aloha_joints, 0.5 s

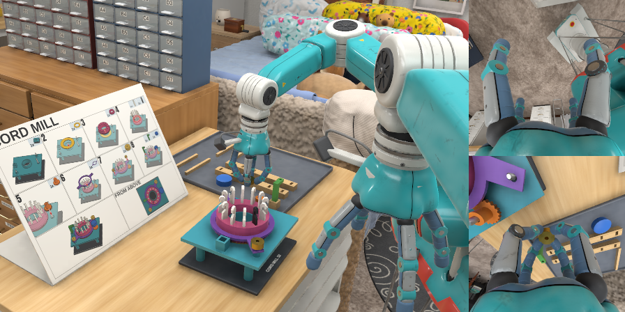R joints 56 96 -61 123 -88 75 -32, 366 -418 826, 1 -1 -100, -29 -96 0, 20, tips 0 -17 123, 16 0 122, 0 17 123, -17 0 123. L joints 107 62 -58 126 -57 98 2, 303 160 1045, 0 0 -100, 0 -100 0, 126, tips 0 73 123, 73 0 123, 0 -73 123, -73 0 123. Torso joints 338. Base. Camera 520 581 1380, -10 -89 -44, -99 9 5
[1.864, 1.081, -1.020, 2.193, -0.993, 1.718, 0.042, 1.00, 0.000, 0.073, 0.123, 0.073, 0.000, 0.123, 0.000, -0.073, 0.123, -0.073, 0.000, 0.123, 0.978, 1.683, -1.058, 2.143, -1.537, 1.309, -0.553, 0.16, 0.000, -0.017, 0.123, 0.016, 0.000, 0.122, 0.000, 0.017, 0.123, -0.017, 0.000, 0.123, 0.338, 0.000, 0.000, 0.000]

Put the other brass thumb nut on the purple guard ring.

[1.861, 1.082, -1.022, 2.194, -0.996, 1.716, 0.041, 1.00, 0.000, 0.073, 0.123, 0.073, 0.000, 0.123, 0.000, -0.073, 0.123, -0.073, 0.000, 0.123, 1.119, 1.525, -1.038, 2.082, -1.510, 1.456, -1.474, 0.04, 0.000, -0.006, 0.118, 0.002, 0.000, 0.115, -0.001, 0.001, 0.115, -0.002, 0.000, 0.115, 0.339, 0.000, 0.000, 0.000]
